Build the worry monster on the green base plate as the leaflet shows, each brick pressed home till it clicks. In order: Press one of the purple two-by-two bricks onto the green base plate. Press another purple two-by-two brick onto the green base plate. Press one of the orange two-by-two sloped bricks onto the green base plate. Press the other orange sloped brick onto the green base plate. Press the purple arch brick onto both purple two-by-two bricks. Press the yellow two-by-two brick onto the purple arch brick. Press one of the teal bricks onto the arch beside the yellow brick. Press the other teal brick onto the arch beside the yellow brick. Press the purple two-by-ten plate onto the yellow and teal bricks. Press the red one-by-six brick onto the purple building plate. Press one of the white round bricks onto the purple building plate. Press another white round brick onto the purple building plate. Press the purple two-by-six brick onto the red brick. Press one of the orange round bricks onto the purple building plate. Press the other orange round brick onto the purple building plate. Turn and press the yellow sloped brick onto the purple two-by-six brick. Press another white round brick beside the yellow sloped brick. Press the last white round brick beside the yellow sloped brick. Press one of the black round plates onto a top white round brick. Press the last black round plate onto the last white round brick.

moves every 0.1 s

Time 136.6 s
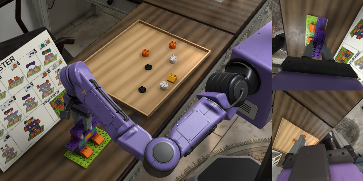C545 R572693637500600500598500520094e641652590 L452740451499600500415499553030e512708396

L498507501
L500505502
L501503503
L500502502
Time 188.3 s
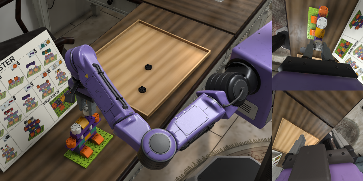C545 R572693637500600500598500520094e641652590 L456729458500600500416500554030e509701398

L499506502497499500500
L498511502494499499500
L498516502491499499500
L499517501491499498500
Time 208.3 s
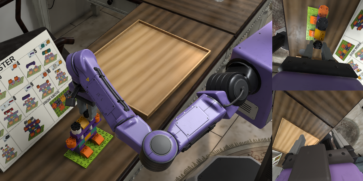C545 R572693637500600500598500520094e641652590 L456734458499600500416500554030e509702397

hold
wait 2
L499506499
L499502499
hold
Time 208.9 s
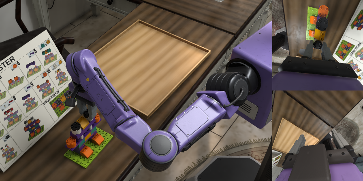C545 R572694637500600500598500520094e641652590 L456734458500600500416500554030e509702397

L500502500500500499511
hold
L500502500
hold
hold
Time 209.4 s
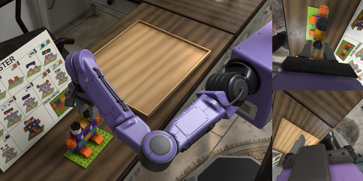C545 R572693636500600500598500520094e640652590 L456734458500600500416500554041e509702397

hold
L500492500
L501482500
L504469503
L509461508500500500540
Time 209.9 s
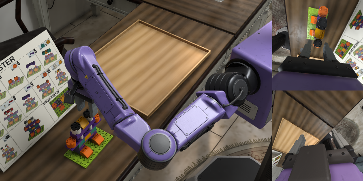C545 R572693636500600500598500520094e640652590 L456729458500600500416500554041e509701398

L521460520500500500540
L532466531499500500540
L539476537499500500519
L538485536
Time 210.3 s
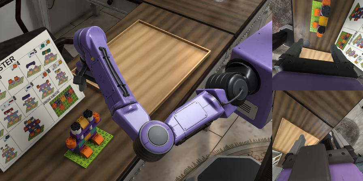C545 R572693636500600500598500520094e640652590 L463718464500600500416500554093e506694401

L531491529
L523495521
L513498512
L507500506
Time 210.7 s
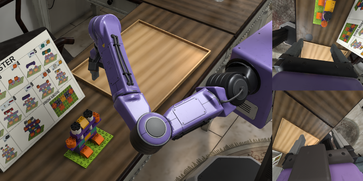C545 R572693637500600500598500520094e640652590 L473714473500600499416500554094e504690403

hold
hold
hold
hold
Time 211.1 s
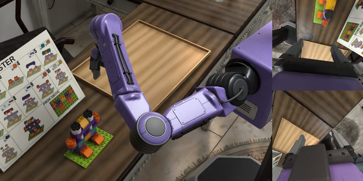C545 R572693637500600500598500520094e640652590 L474714474500600499416501554094e504690403

hold
hold
hold
hold
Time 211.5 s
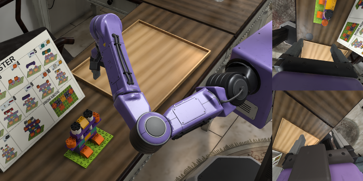C545 R572693637500600500598500520094e641652590 L474714474500600499416501554094e504690403

done
